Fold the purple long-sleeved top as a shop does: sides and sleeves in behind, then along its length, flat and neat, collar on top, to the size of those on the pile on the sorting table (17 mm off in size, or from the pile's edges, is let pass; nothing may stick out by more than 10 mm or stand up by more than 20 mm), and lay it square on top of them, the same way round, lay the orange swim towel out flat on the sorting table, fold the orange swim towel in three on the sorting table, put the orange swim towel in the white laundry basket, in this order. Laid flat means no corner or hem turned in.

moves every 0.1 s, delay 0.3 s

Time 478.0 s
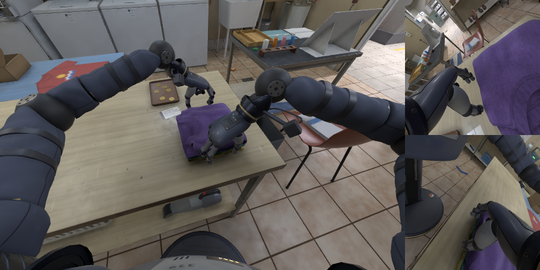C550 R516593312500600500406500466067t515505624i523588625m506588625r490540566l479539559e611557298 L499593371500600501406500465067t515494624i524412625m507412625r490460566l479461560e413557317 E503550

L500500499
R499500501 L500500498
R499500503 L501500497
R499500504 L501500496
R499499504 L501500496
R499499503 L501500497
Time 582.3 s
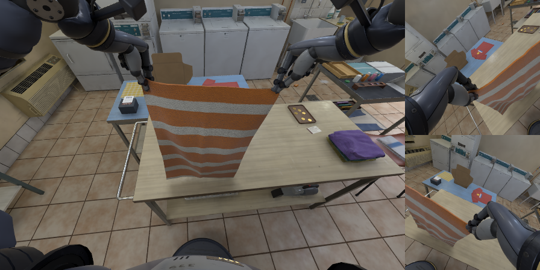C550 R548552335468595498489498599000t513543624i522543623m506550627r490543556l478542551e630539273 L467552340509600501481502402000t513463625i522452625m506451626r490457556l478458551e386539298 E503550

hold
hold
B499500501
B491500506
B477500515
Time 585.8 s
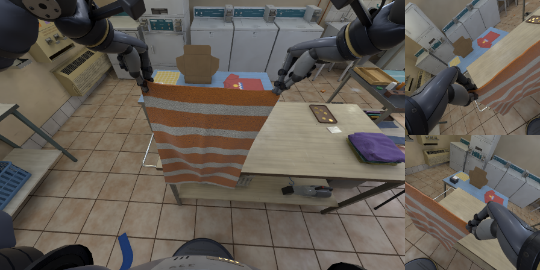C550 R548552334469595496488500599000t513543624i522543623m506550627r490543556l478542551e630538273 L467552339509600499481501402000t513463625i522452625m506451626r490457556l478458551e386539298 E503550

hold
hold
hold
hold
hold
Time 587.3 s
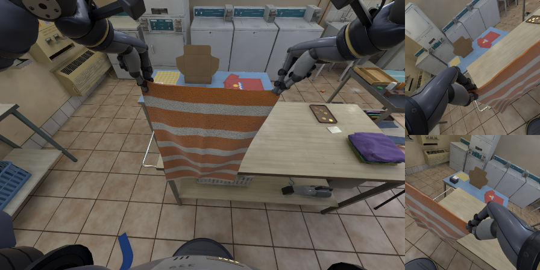C550 R548552334469595496488500599000t513543624i522543623m506550627r490543556l478542551e630538273 L467552338509600499481501402000t513463625i522452625m506451626r490457556l478458551e386539298 E503550

hold
hold
hold
hold
hold
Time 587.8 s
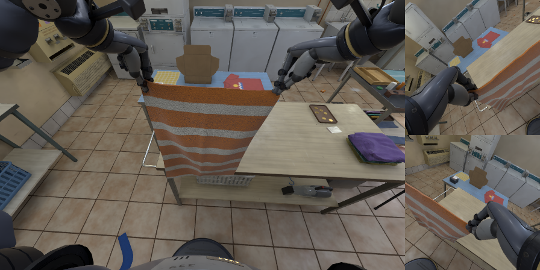C550 R548552334469595496488500599000t513543624i522543623m506550627r490543556l478542551e630538273 L467552338509600499481501402000t513463625i522452625m506451626r490457556l478458551e386539298 E503550

R500501500 L500501500
R500504500e500504500 L500504500e500504500
R500509499e500509500 L500509500e500509500
R500513499e500514500 L500513500e500513500
R500516500e500517500 L500516500e500517500
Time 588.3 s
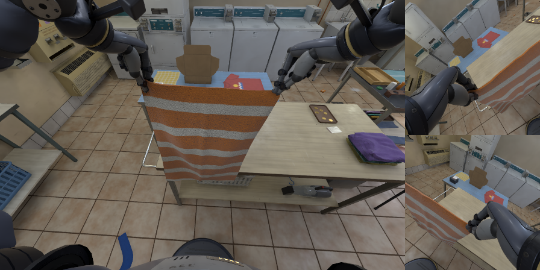C550 R548552334469595496488500599000t513543624i522543623m506550627r490543556l478542551e630538273 L467552339509600499481501402000t513463625i522452625m506451626r490457556l478458551e386539298 E503550

R500519500e500520500 L500519499e500520500
R500523500e500522500 L500523499e500522500
R500526500e501523499 L500526500e499524499
R500525500e501523499 L500525500e499524499
R500523500e500523500 L500523500e500523500
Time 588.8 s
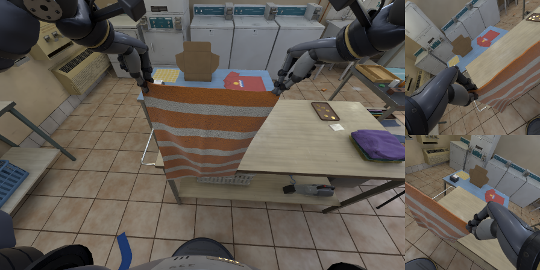C550 R548552334469595496489500599000t513543624i522543623m506550627r490543556l478542551e630538273 L467552338509600499481501402000t513463625i522452625m506451626r490457556l478458551e386539298 E503550

R500521500e500522500 L500521500e500522500
R500522500e500523500 L500522500e500523500
R500522500e500523500 L500523499e500523500
R500523499e500523500 L500523499e500523500
R500522499e500523500 L500522500e500522500
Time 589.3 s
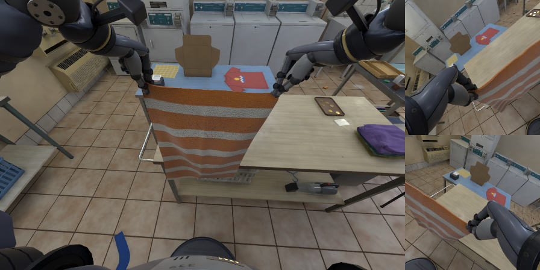C550 R548553334469595496488500599000t513543624i522543623m506550627r490543556l478542551e630539272 L467553339509600499481501402000t513463625i522452625m506451626r490457556l478458551e386539298 E503550

R500523500e500523500 L500522500e500523500
R500523500e500523500 L500523500e500523500
R500523500e500523500 L500523500e500523500
R500521500e500522500 L500521500e500522500
R501522500e500523500 L500521499e500523500
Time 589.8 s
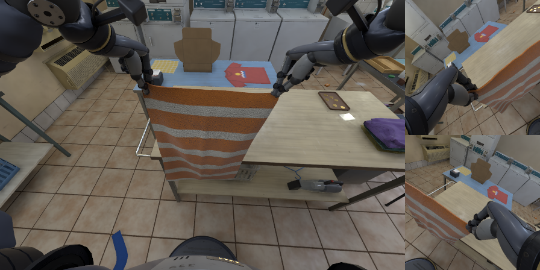C550 R548553334469595496488500599000t513543624i522543623m506550627r490543556l478542551e631540272 L467553339509600499481501402000t513463625i522452625m506451626r490457556l478458551e386541298 E503550

R500522499e500523500 L500522499e500523500
R500523499e500523500 L500523500e500523500
R500522500e500522500 L499523500e500523500
R500522500e500522500 L499522500e500522500
R500522500e500522500 L500521500e500521500
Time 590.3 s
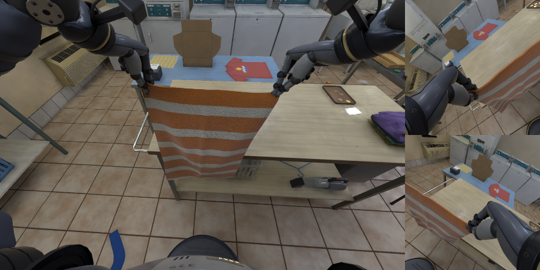C550 R548553334469595496489500599000t513543624i522543623m506550627r490543556l478542551e631539272 L467553338509600499481501402000t513463625i522452625m506451626r490457556l478458551e386539298 E503550

R500521500e500522500 L500521500e500521500
R500521500e500522500 L500522499e500522500
R500522500e500522500 L500522499e500523500
R500523499e500523500 L500523500e500523500
R500522499e500523500 L500522500e500522500
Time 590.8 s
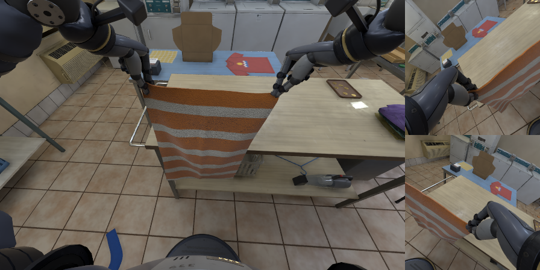C550 R548554334469595496488500599000t513543624i522543623m506550627r490543556l478542551e631539272 L467553339509600499481501402000t513463625i522452625m506451626r490457556l478458551e386539298 E503550

R500522500e500522500 L500522500e500522500
R500521500e500522500 L500521500e500522500
R500519500e500521501 L500519500e501521501
R500516500e500518501 L500516500e501518501
R500512500e499515500 L500512500e501514500
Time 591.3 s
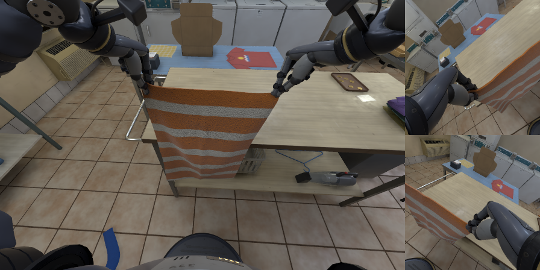C550 R548553334469595496489500599000t513543624i522543623m506550627r490543556l478542551e631539272 L467553338509600499481501402000t513463625i522452625m506451626r490457556l478458551e386539298 E503550

R500508499e499510500 L500508499e500510500
R500504499
hold
hold
hold
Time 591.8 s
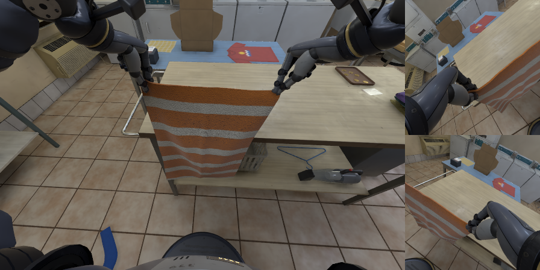C550 R548552334469595496489500599000t513543624i522543623m506550627r490543556l478542551e630538273 L467552338509600499481501402000t513463625i522452625m506451626r490457556l478458551e386538298 E503550

R500500500
hold
hold
hold
hold
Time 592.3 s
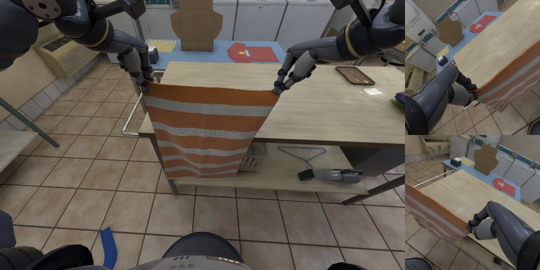C550 R548552334469595496489500599000t513543624i522543623m506550627r490543556l478542551e630538273 L467552338509600499481501402000t513463625i522452625m506451626r490457556l478458551e386539298 E503550

hold
hold
hold
hold
hold
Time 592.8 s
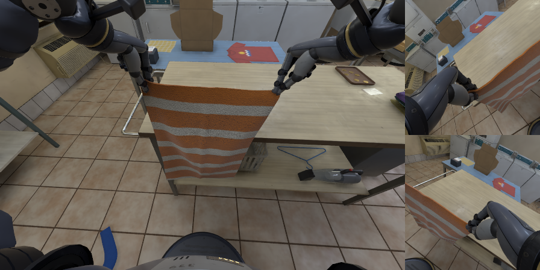C550 R548552334469595496488500599000t513543624i522543623m506550627r490543556l478542551e630538273 L467552338509600499481501402000t513463625i522452625m506451626r490457556l478458551e386539298 E503550

hold
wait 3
B502500500
B510500500
B522500500
B535500499
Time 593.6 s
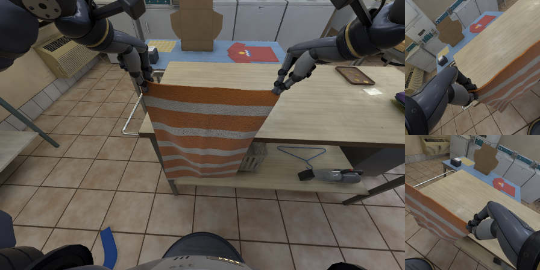C550 R548552334469595496488500599000t513543624i522543623m506550627r490543556l478542551e630538273 L467552338509600499481501402000t513463625i522452625m506451626r490457556l478458551e386539298 E503550

B546500499
B554500499
L500501502 B560500499
B564500499
B566500499
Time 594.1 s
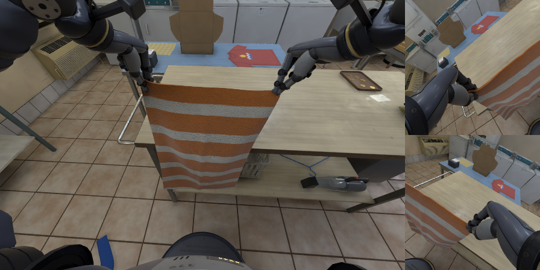C550 R548552334469595497489500599000t513543624i522543623m506550627r490543556l478542551e630538270 L467552338509600499481501402000t513463625i522452625m506451626r490457556l478458551e386539295 E503550

B565500500
B561500500
B554500500
B545500500
B534500500
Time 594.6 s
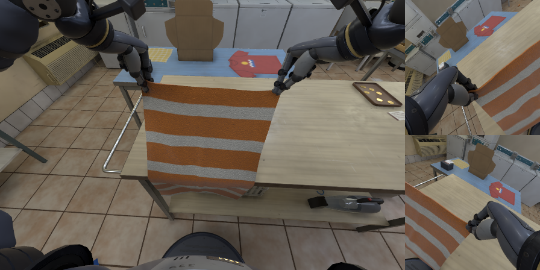C550 R548552334469595496488500599000t513543624i522543623m506550627r490543556l478542551e630538269 L467552338509600499481500402000t513463625i522452625m506451626r490457556l478458551e386539294 E503550

B523500500
hold
hold
hold
hold
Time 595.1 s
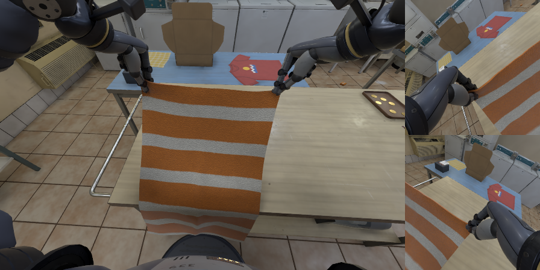C550 R548552334469595496488501599000t513543624i522543623m506550627r490543556l478542551e630538271 L467552338509600499481500402000t513463625i522452625m506451626r490457556l478458551e386539296 E503550

hold
hold
hold
hold
hold
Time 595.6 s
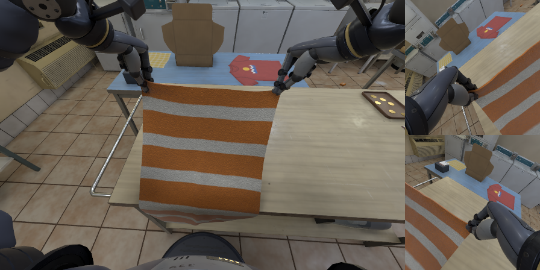C550 R548552334469595496488500599000t513543624i522543623m506550627r490543556l478542551e630538273 L467552338509600499481501402000t513463625i522452625m506451626r490457556l478458551e386539298 E503550

hold
hold
R500501501 L500501501
R500505504 L500505504
R501511508 L501511508
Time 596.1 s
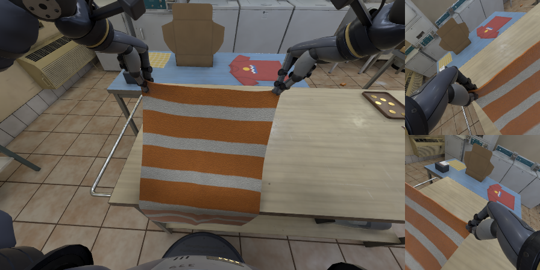C550 R548552334469595496488500599000t513543624i522543623m506550627r490543556l478542551e630538273 L467552338509600499481501402000t513463625i522452625m506451626r490457556l478458551e386539298 E503550

R501517514500500499500 L501517514
R501521519 L501521519
R501523521 L501523520
R501523520501500499500 L501523520
R502522520 L501522520
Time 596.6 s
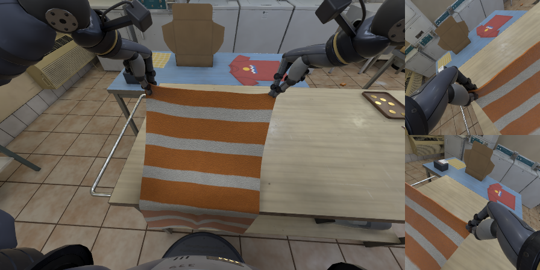C550 R549557338470595496488500599000t513543624i522543623m506550627r490543556l478542551e630540274 L467557343509600499481501402000t513463625i522452625m506451626r490457556l478458551e386541299 E503550

R501521520501500499500 L501521521500500500500
R501521521500500499500 L501521521
R501521521500500499500 L501521521
R502520522 L501521521
R502520522501501499500e494505509 L501520522
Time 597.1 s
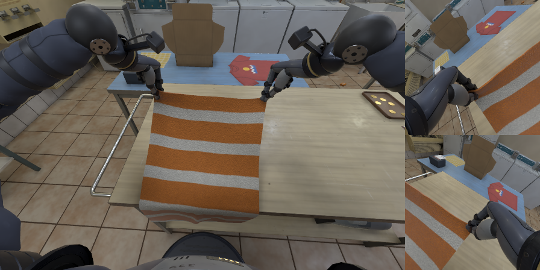C550 R549569349472596497488500599000t513543624i522543623m506550627r490543556l478542551e628545278 L468569354509600498481500402000t513463625i522452625m506451626r490457556l478458551e388547301 E503550

R501519522e493504510 L502519522
R501519522501500499500e493506510 L502519522
R501519522e492507511 L501519522
R501519522500500498500 L501519523
R502519523 L501519523
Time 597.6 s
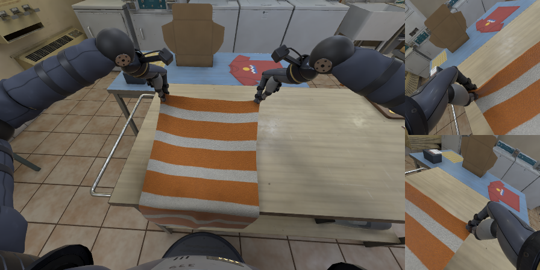C550 R550580361473596497489500599000t513543624i522543623m506550627r490543556l478542551e625548283 L469580366509600498481500402000t513463625i522452625m506451626r490457556l478458551e391553303 E503550

R502518523501500499500 L501519523
R501519523501500499500 L501518524e511504508
R501518524501500498500 L501518524
R501518525 L501517524
R501517525 L501517524
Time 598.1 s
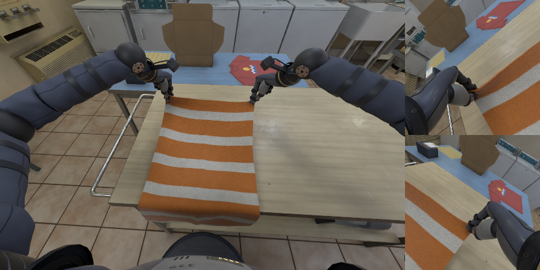C550 R551591373475597497488500599000t513543624i522543623m506550627r490543556l478542551e620552289 L469591378509600498481500402000t513463625i522452625m506451626r490457556l478458551e396557307 E503550

R501515525501501499500 L501516525
R501515525501501498500 L502515526
R502514526501500498500 L502514526
R502513526500500498500e481503514 L501513526
R501511527e478501516 L501512527
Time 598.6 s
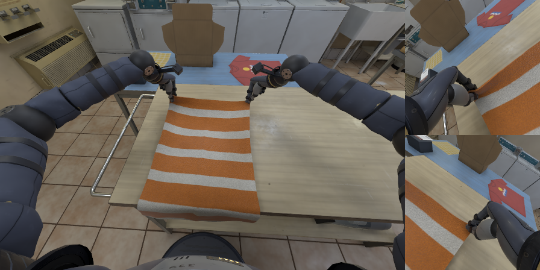C550 R552600386478597498489500599000t513543624i522543623m506550627r490543556l478542551e613556296 L470600391509600498481500402000t513463625i522452625m506451626r490457556l478458551e403561311 E503550

R501510527501500498500 L501510527
R501510528501500498500 L501509528
R501509527501500498500 L502509527
R501506522 L502507523
R501504516 L501504516
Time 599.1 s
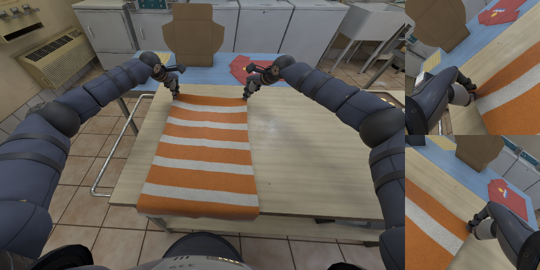C550 R553606401481598497488500599000t513543624i522543623m506550627r490543556l478542551e601558305 L471606406509600498481500402000t513463625i522452625m506451626r490457556l478458551e414563317 E503550

R501501508
L500499501
hold
hold
hold
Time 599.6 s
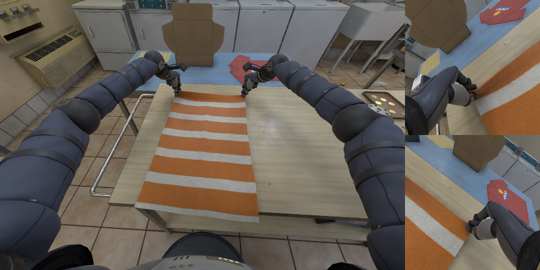C550 R553609409482598498488500599000t513543624i522543623m506550627r490543556l478542551e590560310 L472609414509600498481500402000t513463625i522452625m506451626r490457556l478458551e425563320 E503550

R500500500500500499500
R500500501501500499500 L499500501
R499500504502500499500 L499501503
R499501508502500498500 L499501506
R498502511503500497500 L498502509
R498502512504501497500 L498502510
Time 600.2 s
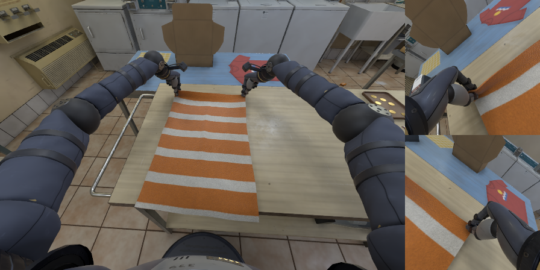C550 R553609410483599499488499599000t513543624i522543623m506550627r490543556l478542551e590560310 L471609414509600499481500402000t513463625i522452625m506451626r490457556l478458551e425563320 E503550

R498503512505501497500 L498503509
R498504512505500497500 L498503508
R498504512504500497500 L498503508500501501500
R498505513504501497500 L498504509
R499505513505501496500 L498505509
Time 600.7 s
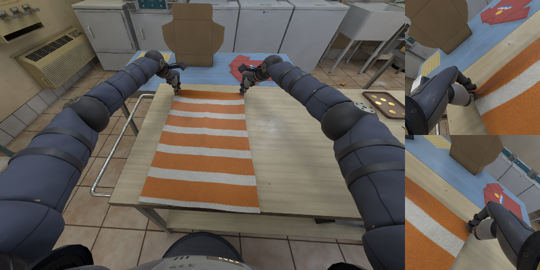C550 R552610415487599505489494599000t513543624i522543623m506550627r490543556l478542551e584560312 L471610419509600498481500402000t513463625i522452625m506451626r490457556l478458551e431563322 E503550

R499505510504500496500 L498505507
R499504507503500497500 L499503505
R500503504 L499502503
hold
hold
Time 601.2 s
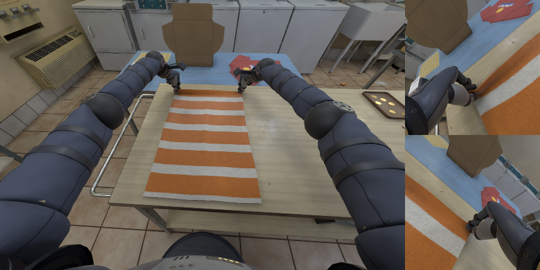C550 R552613422494599512488487599000t513543624i522543623m506550627r490543556l478542551e576562315 L470613423508600498480500402000t513463625i522452625m506451626r490457556l478458551e440561323 E503550

R500500500
hold
Rt505522490i498495497m499488492r500500501 Lt505472488i498510495m499511493r500501501
R500499501t503502498i503512503m501506499r500498503l500500502 L500500501t503492496i502494501m501494499r500502503l500501501
R500499502t502478501i503527503m500519500r500498505l501497505 L500499501t502516500i502477502m500476501r500503508l501502506
R500499502t501470501i502530502m499527499r500498508l501497507 L501498502t501525500i501471501m499474500r500501505l500502505
R500499501t501466501i500526500m498524498 Lt500527500i500477499m499478499r500501503
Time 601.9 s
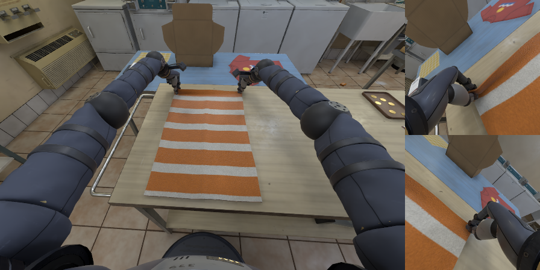C550 R552613423494599513489486598000t513543624i522544623m507550627r490543556l478542551e573562315 L470613424508600498480500402000t514463625i522452625m506451626r490457556l478458551e443561323 E503550

R500498501i498516499m499514499r500500504l500500504 L501498501t500514500i499486499m499487499r500500502l500500502
R500499501t500487499i499507499m500504499r500500502 Lt500504500i499495499m500494500
R499499501 L501498501m500498500r500500502l501500502
R499499502t499497500m500499500 Lt500499500r500500502
R500499502t499500500 Lr500500502l500500502
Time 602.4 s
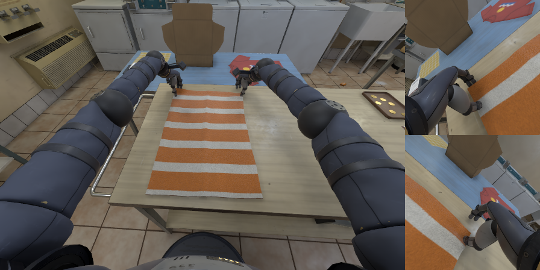C550 R552612424495599513489486598052t516512624i524578625m506581625r490540565l479539559e571561316 L469613424508600498480500402050t515487624i524422626m506422625r490460563l478461557e447559324 E503550

R500498501t499502500 Ll500500501
R501498501t500503500
Rt500505501 Le496501500
R500499501
R499498502
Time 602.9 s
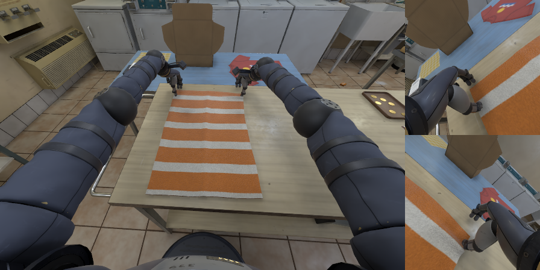C550 R551612425494599513489486598058t515507624i524581625m506580625r490540566l478539560e569561316 L470612425508600498480500402052t515487625i523420625m506420625r490460566l478461559e450558324 E503550

R499498502t500502500 L500499500
R501497501 L499497500
R502494500 L499493500
R503491500 L498490501
R503490500 L498490500
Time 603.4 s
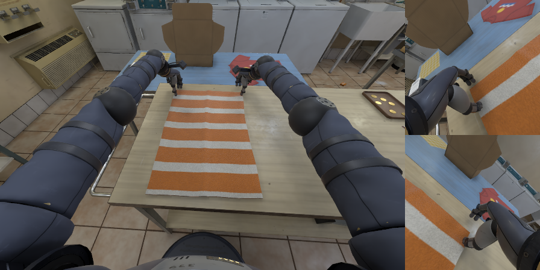C550 R552611426495599513489486598053t515512624i524581625m506580625r490540566l478539560e565560317 L470612425508600498480500402052t515487625i523420625m506420625r490460566l478461559e450558324 E503550

R502490499 L498491500
R502490499 L497491500
R502493500 L497492500
R501496500
hold
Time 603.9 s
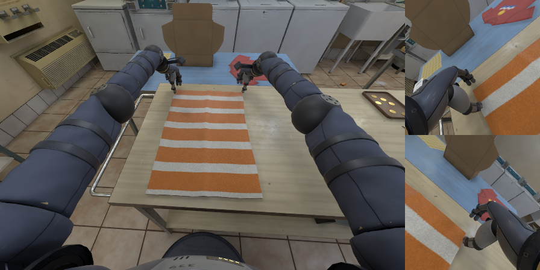C550 R553607426495599513489486598052t515513624i524581625m506580625r490540566l478539560e567558317 L469608425508600498480500402052t515487625i523420625m506420625r490460566l478461559e449556324 E503550

hold
hold
hold
R500495496 L499493498501499500500
R499489493 L498488495502499500500
R500482488500501501500e534491493 L495483491503500499500
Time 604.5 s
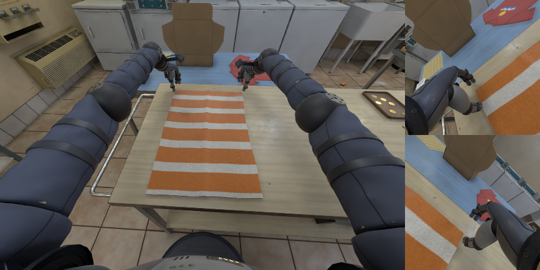C550 R553605426495599513489486598052t515513624i524581625m506580625r490540566l478539560e568557316 L468606425508600498480500402052t515487625i523420625m506420625r490460566l478461559e447555324 E503550

R499478485e534486491 L496479488504500499500
R501477483500501502500e531488493 L496476488505500499500
R500478483e526489493 L497476488505500499500
R501478484499501501500 L496477489504500499500
R500478485499501501500 L496478489504500499500
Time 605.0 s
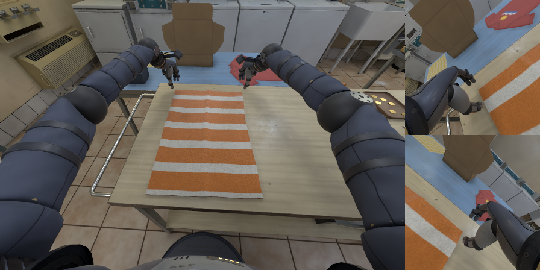C550 R553598421494599514490486598052t515513624i524581625m506580625r490540566l478539560e581554314 L467599422508600503481504402052t515487625i523420625m506420625r490460566l478461559e430556322 E503550

R500482488 L496481491504500500500
R500488491 L498487494
R500494496 L499494498
R500498499 L500499500500500499500
hold
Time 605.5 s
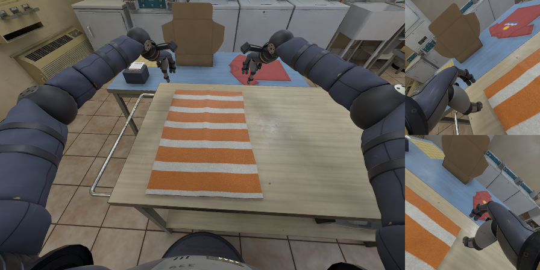C550 R553587413492599513492486599052t515513624i524581625m506580625r490540566l478539560e593548310 L465587417509599512481513403052t515487625i523420625m506420625r490460566l478461559e416553319 E503550

hold
hold
hold
hold
hold
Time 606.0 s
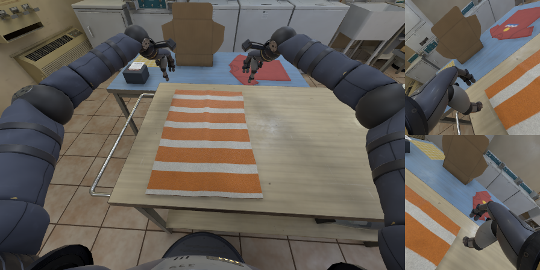C550 R553585412492599513492486599052t515513624i524581625m506580625r490540566l478539560e594547309 L464585416510599512481514403052t515487625i523420625m506420625r490460566l478461559e415553318 E503550

hold
hold
hold
hold
hold
R500500500
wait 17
R499504506500502500500t500508500i500491500m500492500 L502504506500499501500t500492500i500508500m500508500
R498509512500503499500t500503500i500499500m500499500 L505508513500498501500t500497500i500501500m500501500
R496516518500504498500t501512499i499495500m500495499r500500499l501500499 L508515519500497502500t500488498i500505499m500505499r500500499l501500499
R497520520500505498500t500504500i500496500m500495500r500500501l501500500 L508519523501496503500t500496500i500505500m500505500r500500501l501500500
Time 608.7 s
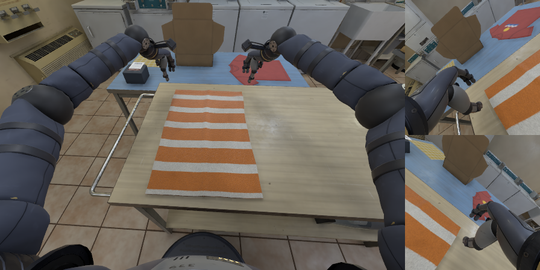C550 R553585412492599513492486599052t515513624i524581625m506580625r490540566l478539560e593547309 L464585416510599512481514403052t515487625i523420625m506420625r490460566l478461559e415553318 E503550

R497522519500505498500t500503500i500496500m500496500 L508522521501495503500t500496500i500504500m500504500
R497522516501505498500t499502500i500496500m500496500r500500501 L507522518501494502500t500498501i500503501m500504501r500500501l500500501
R497523511501506497500i500496500m500496500 L506523513501495502500t500498500i500501500m500501500
R498524508501506497500t500503500i500496500 L504523509501495503500t501487497i500507499m500507498r500500498l500500499
R499525504500504498500t501509498i500496499m500496499r500500498l500500499 L502525505t500499500i500503500m500503500r500500499l500501500
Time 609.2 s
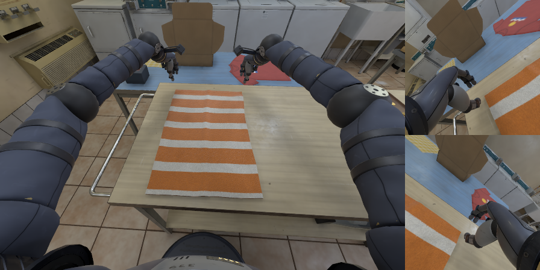C550 R552594421496599513499487599035t515522624i524573625m506572625r490540566l479539560e580551314 L468593426505599513486513402035t515478624i523428625m506428625r490460566l479461559e430555322 E503550

R499524502500502499500t500501500i500499500m500499500r500500499l499500500 L501525502501498501500t500492498i500504499m500504499r500500499l500500499
R500520500t500506499i500497500m500497499l500500499 L499521500t499505501i500499500m500499501r500500501l500500501
R500514500t499496501i500501501m500501501r500500501l500500501 L500515500500499501500
R501507500 L500508500
R500502500t500496501
